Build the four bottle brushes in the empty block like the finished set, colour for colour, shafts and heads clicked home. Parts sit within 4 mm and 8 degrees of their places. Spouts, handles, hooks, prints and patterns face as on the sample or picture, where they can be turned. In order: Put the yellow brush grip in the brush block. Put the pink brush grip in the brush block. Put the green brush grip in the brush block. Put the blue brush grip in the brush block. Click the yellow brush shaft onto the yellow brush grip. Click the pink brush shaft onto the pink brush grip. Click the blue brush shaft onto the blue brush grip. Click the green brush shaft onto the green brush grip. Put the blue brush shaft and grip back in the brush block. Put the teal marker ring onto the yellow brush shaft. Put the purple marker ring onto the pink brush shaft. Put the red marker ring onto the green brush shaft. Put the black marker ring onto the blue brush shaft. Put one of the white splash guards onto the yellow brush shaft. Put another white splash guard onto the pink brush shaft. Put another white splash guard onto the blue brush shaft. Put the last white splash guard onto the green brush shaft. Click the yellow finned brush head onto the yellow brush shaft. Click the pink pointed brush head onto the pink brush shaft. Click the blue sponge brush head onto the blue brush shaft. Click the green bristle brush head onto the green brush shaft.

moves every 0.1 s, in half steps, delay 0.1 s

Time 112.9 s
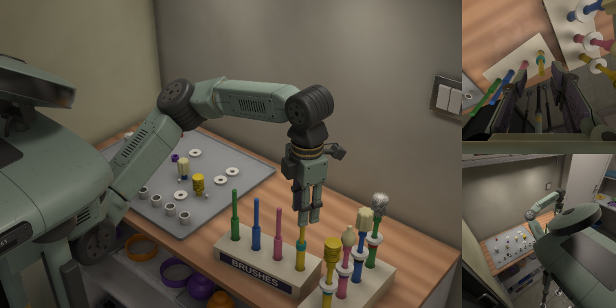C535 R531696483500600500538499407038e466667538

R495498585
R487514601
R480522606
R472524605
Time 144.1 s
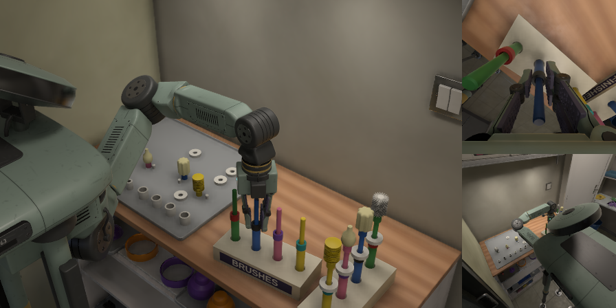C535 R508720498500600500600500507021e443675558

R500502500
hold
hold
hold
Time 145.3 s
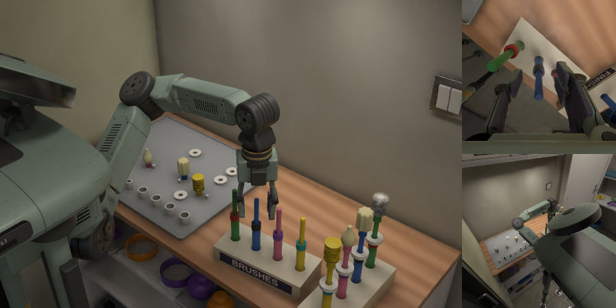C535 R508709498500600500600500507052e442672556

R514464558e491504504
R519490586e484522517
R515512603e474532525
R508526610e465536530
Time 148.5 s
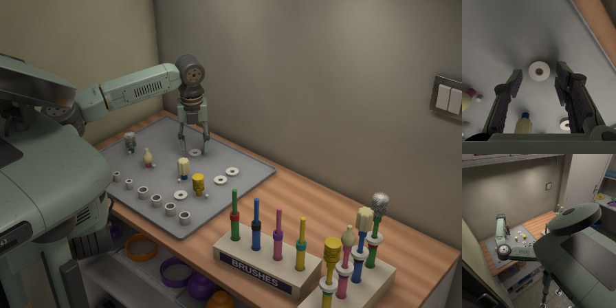C535 R465741607500600500600500507052e387694565

R502516498
R500506498
hold
hold
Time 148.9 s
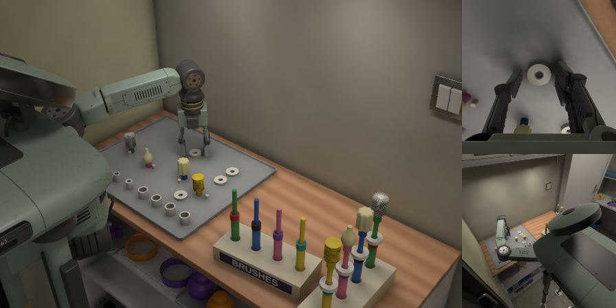C535 R466744606500600500600500507052e386695566

R500500502500500500480
hold
R500500500
hold
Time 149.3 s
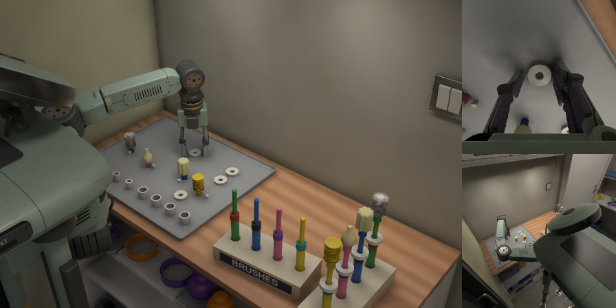C535 R466744607500600500600500507044e386695566

hold
hold
R500496500
R500484500500500500495
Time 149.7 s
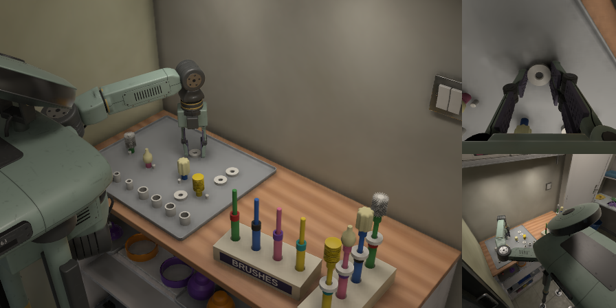C535 R466744607500600500600500507035e386695566

R500468498
R506444489
R515424477
R528416455
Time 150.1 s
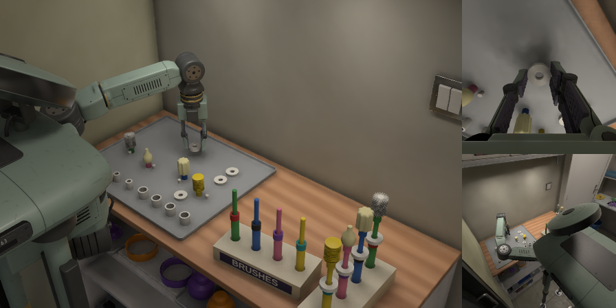C535 R466736605500600500600500507035e387692565

R538420434500502500500
R548432418
R555446411498504500500
R560458408
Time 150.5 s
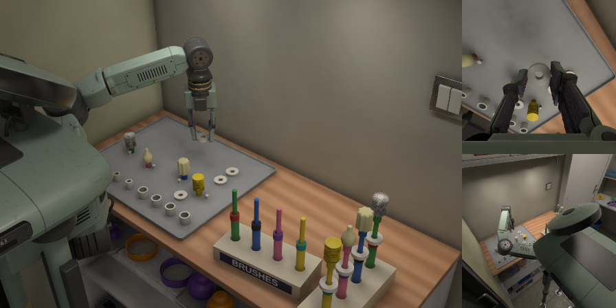C535 R476719589500600501600500505035e392681563

R560464406498504500500e543478501
R562472407498506500500
R564474407498506500500
R565476405500506500500
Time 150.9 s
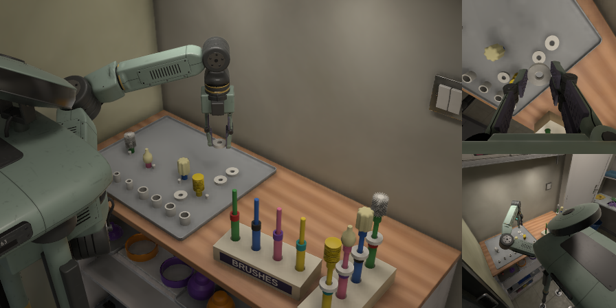C535 R487714571500600500600500502035e399677563

R567476404500506500500
R567476404500506500500
R565476403498506500500
R563476403498506500500e575494495
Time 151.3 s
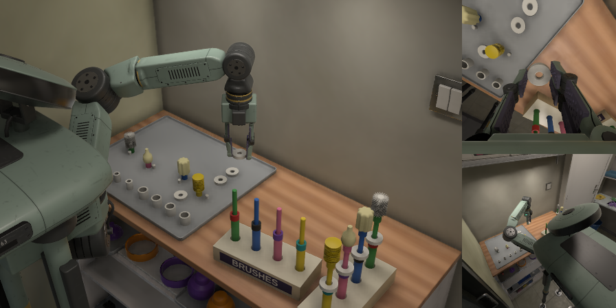C535 R500708551499600501600501498035e412671561

R561476404498506500500e584506497
R559478404500506500500e584498487
R558476400500506500500
R556474397500506498500e583490472
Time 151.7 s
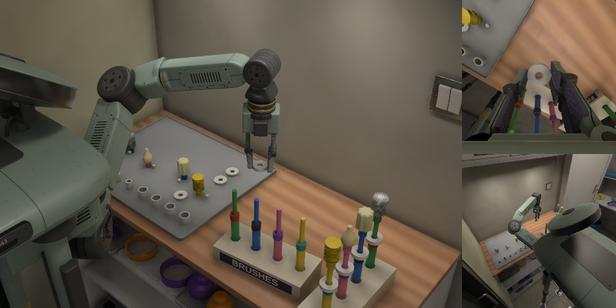C535 R513704531499600500600501493035e429669558

R552474396498506498500e587502473
R550478396498506500500e585496465
R547478393e577482453
R541478390500504500500e580490451
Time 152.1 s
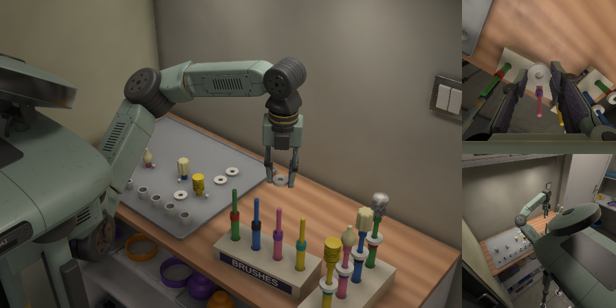C535 R523698509499600500599501489035e446667551

R537480393500504498500e577504453
R531484398498504498500e569502451
R522490413
R513496435500502500500
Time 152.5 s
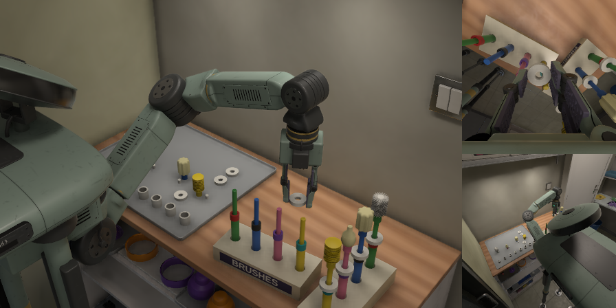C535 R530695487500600500599500487035e462666540

R508504461
R504506482
hold
R500500500
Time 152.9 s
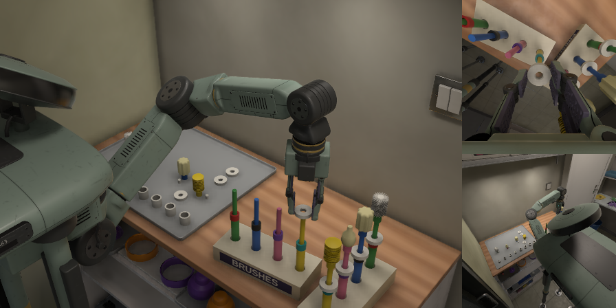C535 R531695480499600500599501486035e467664535

hold
R502502500
R500508500
R500516500
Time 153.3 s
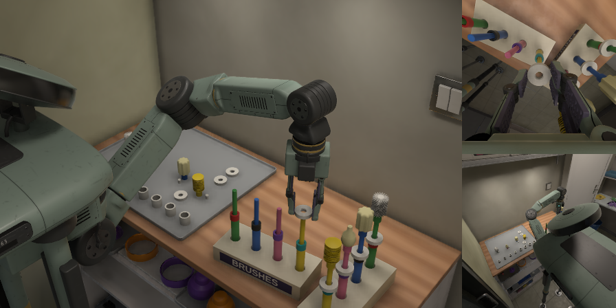C535 R531696480500600500599501486035e467665535

R500522500
R502522500
R500526500
R500530500
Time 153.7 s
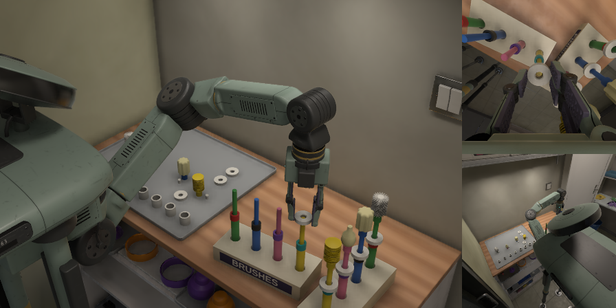C535 R532700480500600500599501486035e467666536

R500542500
R500550500
R500554500
R500548502
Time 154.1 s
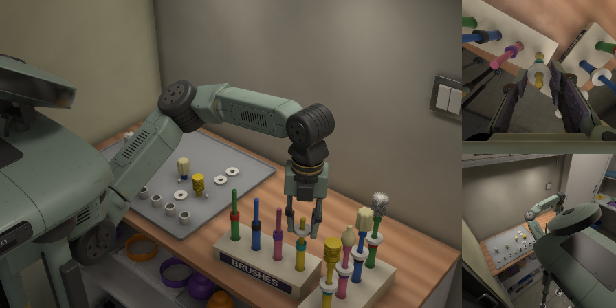C535 R532709480499600500599501486035e467669538

R500536500e503522513
R500526500
R500512500
hold
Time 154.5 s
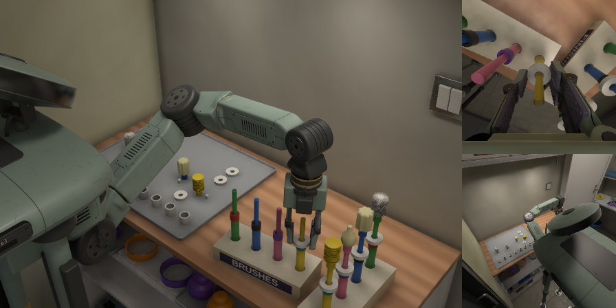C535 R532716480500600500599500486035e468673541

hold
hold
R500502500500500500516
hold
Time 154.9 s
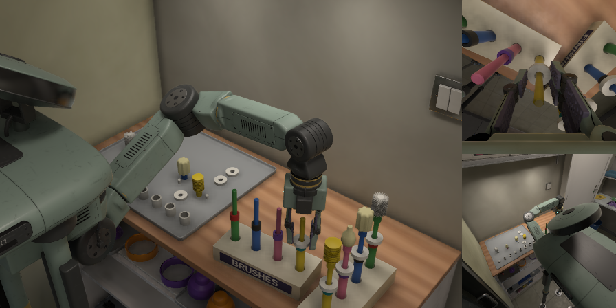C535 R532716480500600500599500486036e468673541

hold
hold
R500500500
hold
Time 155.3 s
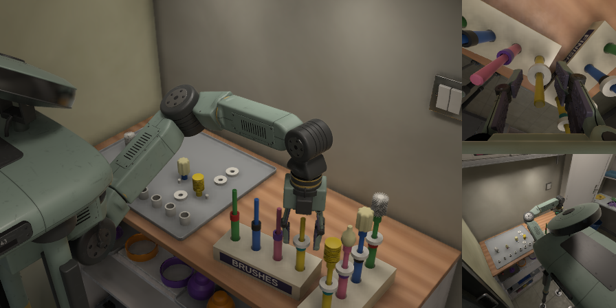C535 R532716480500600500599500486051e468673541

R500494500
R500480500
R500458500
R500436500
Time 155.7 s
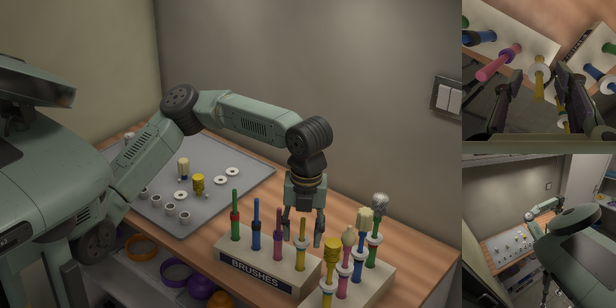C535 R532713480500600500599500486051e468672541

R497422504
R493422513
R486438530500502500500
R477464550500506500500
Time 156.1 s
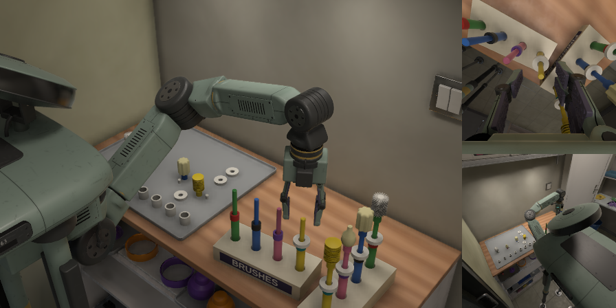C535 R531698482500600500599500486051e466666537

R471492572500508500500
R466518587500512500500e449530559
R464536595500514500500e448542563
R466544595500516502500e445546560
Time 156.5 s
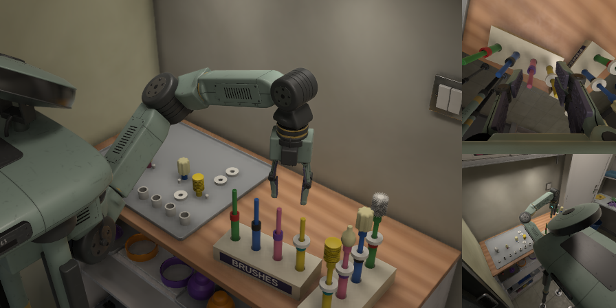C535 R524697497501600500598499479051e458668545

R466546595500516502500e446546554
R468548595502518500500
R468548593502518500500e434530541
R466548593500518500500e428518532
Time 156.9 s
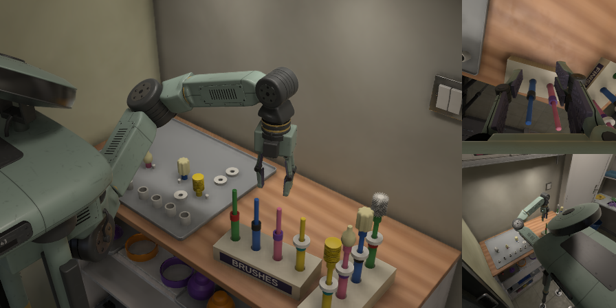C535 R518707517500600500594500467051e446677557

R464546593500520500500e430526530
R464548595500520500500e427522526
R462548594502520500500e427510517
R457546591502518500500
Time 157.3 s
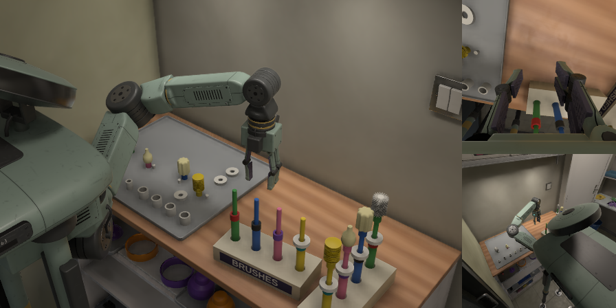C535 R511717537500600499589499455051e431683564

R453548588500518500500e428520514
R449548587500518500500e427512507
R446548585500516500500e427516505
R440546581502514500500e433530507
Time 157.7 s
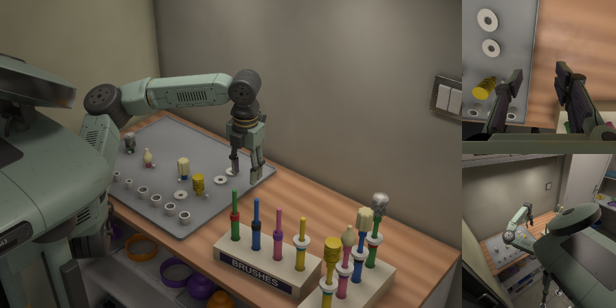C535 R501727555500600500582500443051e416686567

R440544571502512500500
R440540561500510500500
R449532547500506500500e449498491
R465522531500504500500e462482488
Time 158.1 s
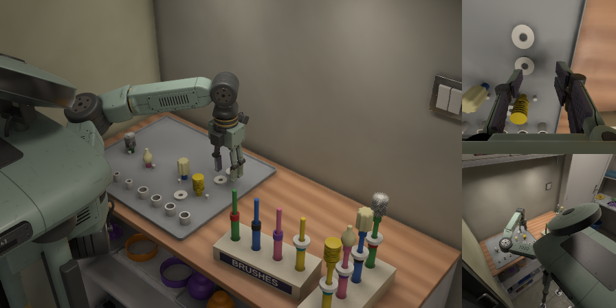C535 R489736570500600499577499437051e402692568

R480512516
hold
hold
hold
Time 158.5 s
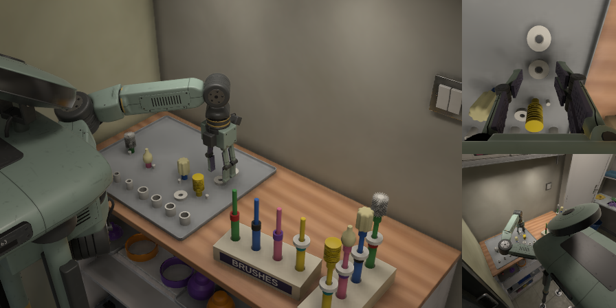C535 R485739573500600500577499436051e396691567

hold
hold
R498512500
R498522500
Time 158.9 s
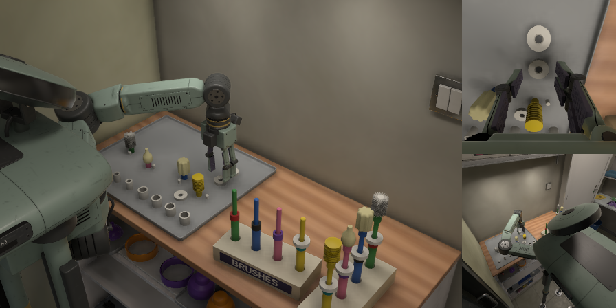C535 R486739573500600500577500436051e396691567

R498528502
R500526500
R500518500
hold
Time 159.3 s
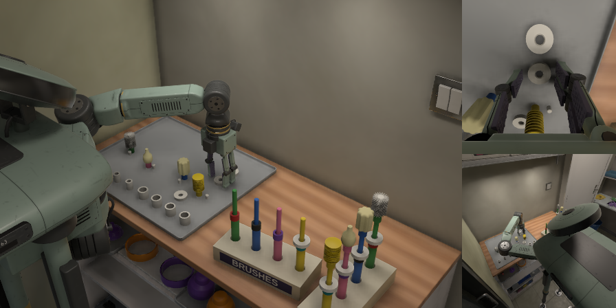C535 R485744573500600500577500436051e395693567

hold
hold
R500500500502500500481
hold
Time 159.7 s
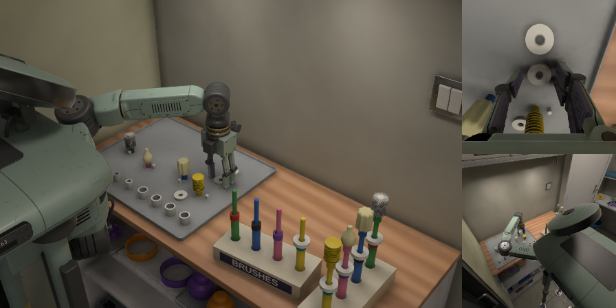C535 R485744573500600500577500436051e395693567

hold
hold
hold
R500500500498500500495
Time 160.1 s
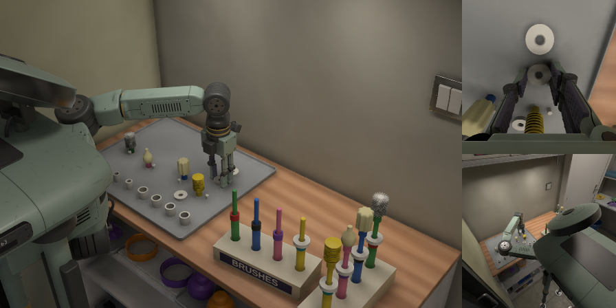C535 R485744573500600500577500436035e395693567

R500492500
R500480500500500500500
R501458496
R504436491500502500500
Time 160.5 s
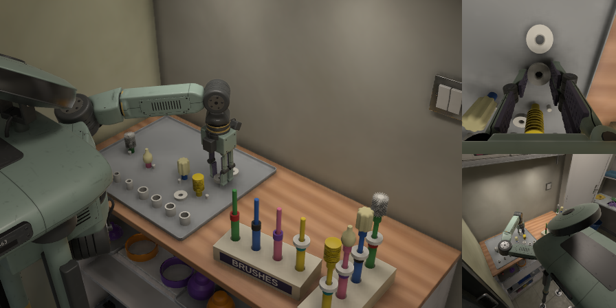C535 R485742573500600500577500436035e395692567

R511420478500504500500
R521412459500508502500
R530416443500512502500
R539424429500518500500
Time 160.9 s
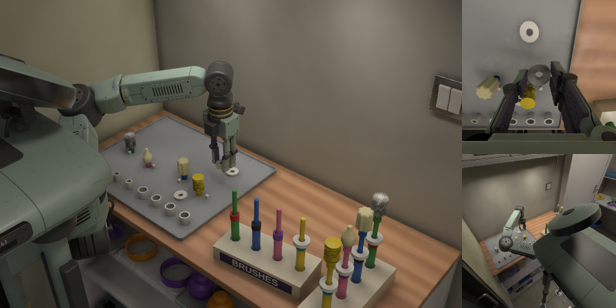C535 R488725567500600500574500433035e399684566

R545436422500524500500
R550448418500528500500
R552456415498532500500
R555462411498536500500
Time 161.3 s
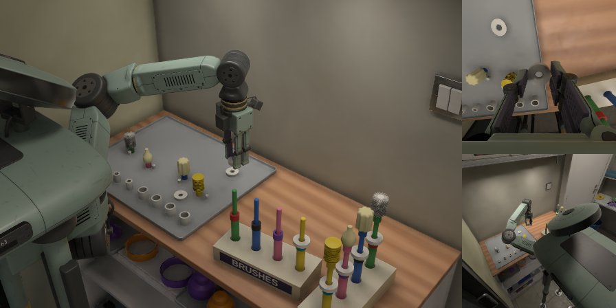C535 R497712550500600501561501421035e410676563

R555466413500538500500
R552470417500538500500
R548472416498538500500
R547472412498540500500e577492481
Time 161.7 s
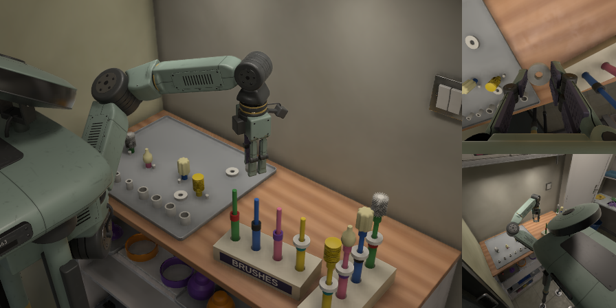C535 R508705532500600500537500407035e425671560

R545472409500538500500
R540472404500538500500
R533472403500536500500
R528472395498534498500
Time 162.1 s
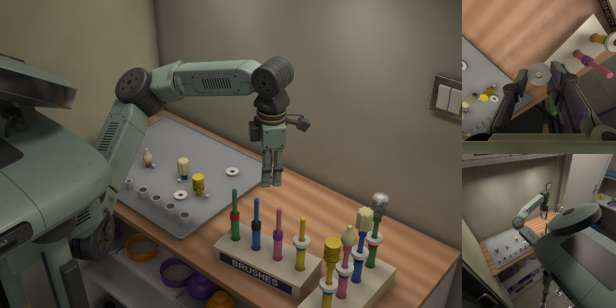C535 R517699513499600500510500401035e440669555

R518476402498526498500
R511480408498522500500
R504488429500514500500
R500500453500508500500
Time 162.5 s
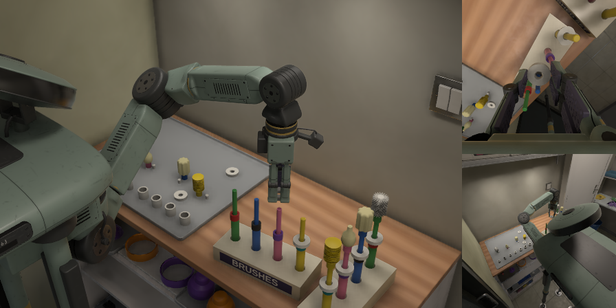C535 R520694493500600500492500400035e452664546

R497506477
R498504491
hold
hold
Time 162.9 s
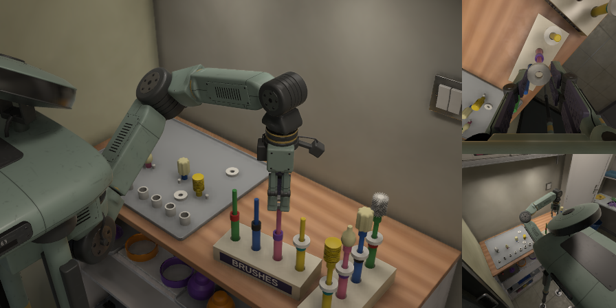C535 R519695488500600500490500401035e455663544

R500508500
R500516500
R500522500
R500524500
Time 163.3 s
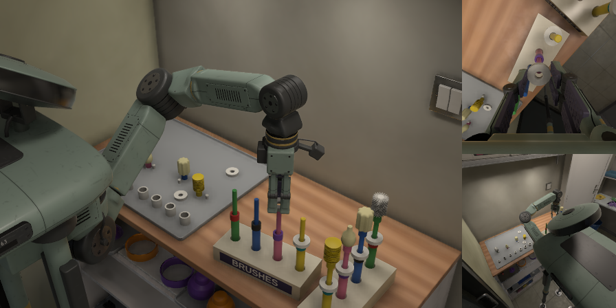C535 R519697488500600500490500401035e455664544

R500526500
R500530500
R500540500
R500550500
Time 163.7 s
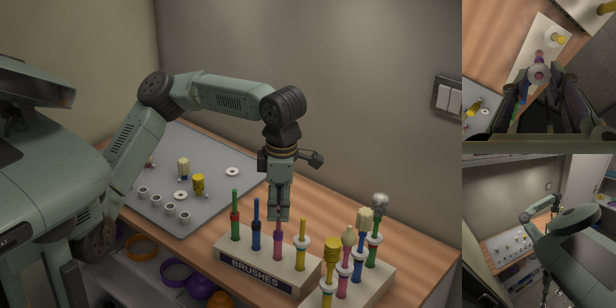C535 R519703488500600500490500401035e455666546

R498554500
R500550500
R500538500
R500524500
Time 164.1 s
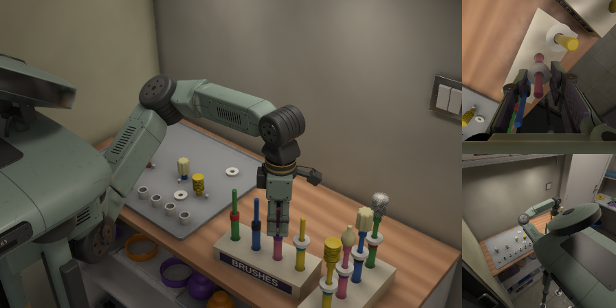C535 R519714488500600500490500401035e455671549

R500512500
hold
hold
R500504500500502500516
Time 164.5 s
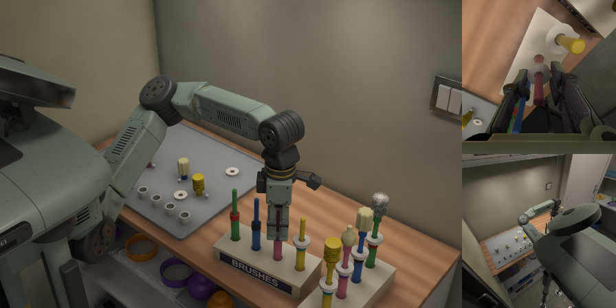C535 R519716488500600500490500401035e455671549

hold
hold
hold
R500498500
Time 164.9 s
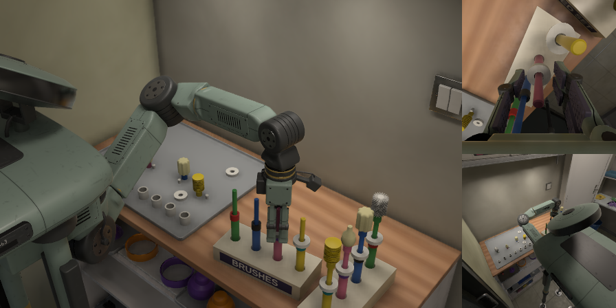C535 R519716488500600500489500401050e455672549

hold
R500492500
R500478500
R496456501
